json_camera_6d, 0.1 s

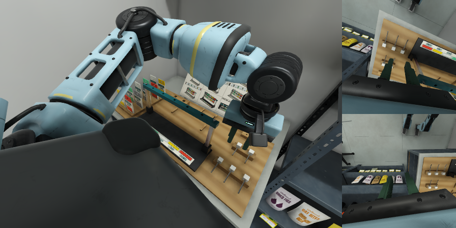R 349 190 149, 0 75 66, -86 -34 39, 32. L 194 79 389, 6 69 72, -82 -38 43, 32. Base. Head 51 41. Camera 1390, 0 -75 -66
{"right": {"position": [0.349, 0.190, 0.149], "rotation": [-0.518, 0.568, -0.640, -0.855, -0.341, 0.389], "gripper": 0.032}, "left": {"position": [0.194, 0.079, 0.389], "rotation": [-0.572, 0.617, -0.541, -0.818, -0.381, 0.430], "gripper": 0.032}, "base": [0.000, 0.000, 0.000], "head": [0.895, 0.723]}

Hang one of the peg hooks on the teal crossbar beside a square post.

{"right": {"position": [0.349, 0.190, 0.149], "rotation": [-0.518, 0.568, -0.639, -0.856, -0.342, 0.389], "gripper": 0.032}, "left": {"position": [0.204, 0.127, 0.403], "rotation": [-0.618, 0.674, -0.404, -0.771, -0.418, 0.481], "gripper": 0.032}, "base": [0.000, 0.000, 0.000], "head": [0.894, 0.724]}
